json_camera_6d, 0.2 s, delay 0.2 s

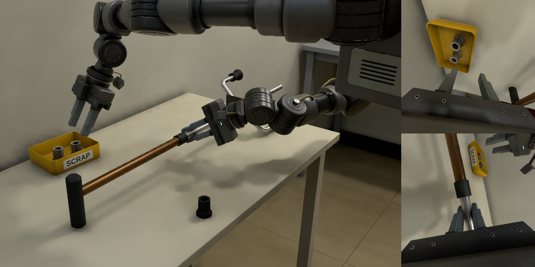R -32 2 1276, -85 33 40, -40 -91 -8, 18. L -309 -18 1215, -41 90 18, 67 43 -60, 50. Base. Camera 607, 0 -91 -42
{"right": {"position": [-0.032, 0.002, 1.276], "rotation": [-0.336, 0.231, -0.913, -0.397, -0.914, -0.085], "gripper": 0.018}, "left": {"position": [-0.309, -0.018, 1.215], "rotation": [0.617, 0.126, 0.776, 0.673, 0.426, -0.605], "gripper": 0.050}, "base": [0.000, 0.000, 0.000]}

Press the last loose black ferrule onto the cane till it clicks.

{"right": {"position": [-0.031, 0.000, 1.275], "rotation": [-0.335, 0.231, -0.913, -0.394, -0.915, -0.086], "gripper": 0.000}, "left": {"position": [-0.243, -0.012, 1.153], "rotation": [0.163, -0.175, 0.971, 0.986, 0.066, -0.153], "gripper": 0.050}, "base": [0.000, 0.000, 0.000]}
